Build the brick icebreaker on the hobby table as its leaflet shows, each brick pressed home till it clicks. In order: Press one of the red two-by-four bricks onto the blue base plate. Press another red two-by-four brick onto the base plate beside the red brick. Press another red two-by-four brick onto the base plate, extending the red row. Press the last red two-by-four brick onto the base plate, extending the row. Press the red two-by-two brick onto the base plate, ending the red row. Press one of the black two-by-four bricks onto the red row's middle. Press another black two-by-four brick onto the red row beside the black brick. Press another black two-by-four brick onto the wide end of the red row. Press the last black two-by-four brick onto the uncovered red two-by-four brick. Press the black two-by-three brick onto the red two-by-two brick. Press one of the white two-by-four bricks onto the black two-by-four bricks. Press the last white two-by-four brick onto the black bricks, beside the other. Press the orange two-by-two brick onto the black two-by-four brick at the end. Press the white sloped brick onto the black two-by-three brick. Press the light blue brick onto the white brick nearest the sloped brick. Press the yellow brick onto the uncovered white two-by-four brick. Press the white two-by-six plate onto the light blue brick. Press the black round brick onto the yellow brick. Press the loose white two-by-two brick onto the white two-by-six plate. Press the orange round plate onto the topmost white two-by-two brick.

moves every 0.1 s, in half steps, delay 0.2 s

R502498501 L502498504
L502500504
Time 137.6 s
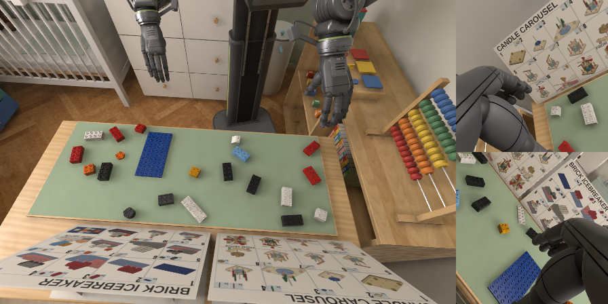C559 R454605388500600500521500402081t513490603i518589604m503590605r489590602l476588586e436593477 L555589334500600500479500598080t513510603i518411604m503410605r489410602l476412586e612526398

L505508507502502504500
R502498504 L512524513505502510500e531534497
L522540521510504516500e557564498
L538554527512502523500e580590505
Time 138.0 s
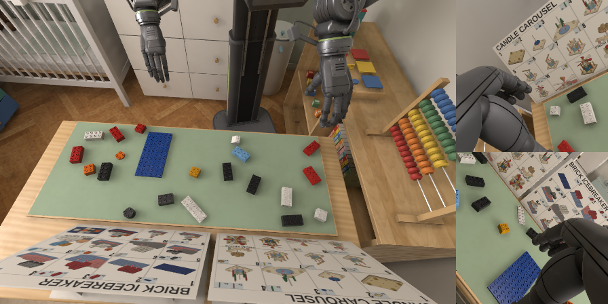C559 R454605388500600500521500402081t513490603i518589604m503590605r489590602l476588586e436593476 L555590335499600501479499598080t513510603i518411604m503410605r489410602l476412586e613527398

L554564533512502529500e599614519
Re498498499 L575574538513498532500e612630538
L599578544508492531500e622642564
L628582551505486525500e621648592
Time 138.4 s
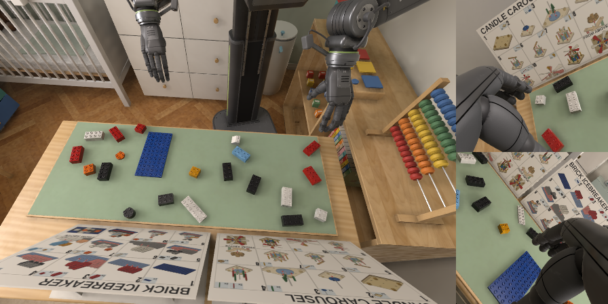C559 R454605388500600500521500402081t513490603i518589604m503590605r489590602l476588586e436593477 L561600339485599508482489598080t513510603i518411604m503410605r489410602l476412586e625540399

L655584561500482518500e619640622
L679582571498476509500e611618647
L694576586495474496500e598590662
L698564597496474483500e583560668
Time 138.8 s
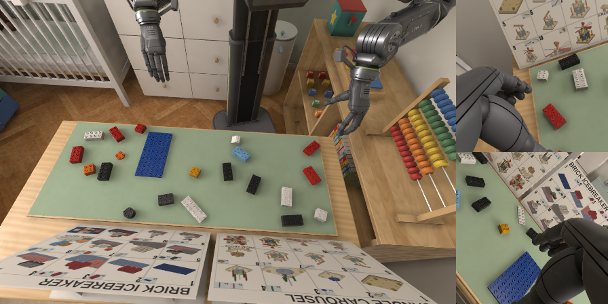C559 R454605388500600500521500402081t513490603i518589604m503590605r489590602l476588586e436593477 L583614348470595509476484596080t513510603i518411604m503410605r489410602l476412586e647565413

L690548604495478472500e569530663
L673530602497482466500e553504647
L648514594499486465500e540484623
L617502581500490466500e529474598
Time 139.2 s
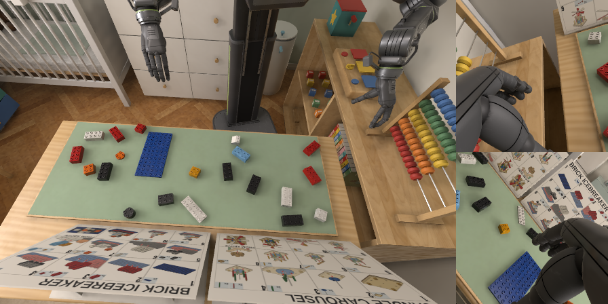C559 R455605388500600500521500402081t513490603i518589604m503590605r489590602l476588586e436593477 L621625366481598501459492591080t513510603i518411604m503410605r489410602l476412586e665578449

L586496563501494472500e520474572
L553494542501498480500e512480544
L526496522e505492522
L511498509e502494507
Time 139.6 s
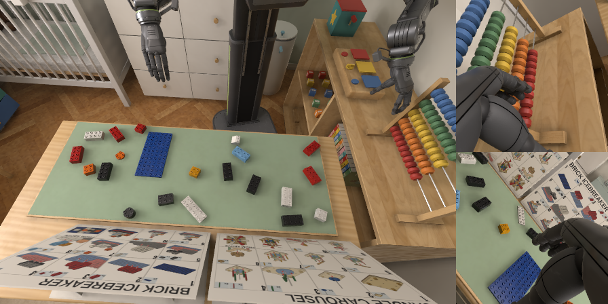C559 R455605388500600500521500402081t513490603i518589604m503590605r489590602l476588586e436592476 L640625378498600500454499589080t513510603i518411604m503410605r489410602l476412586e670573464

Le500498500
hold
hold
hold
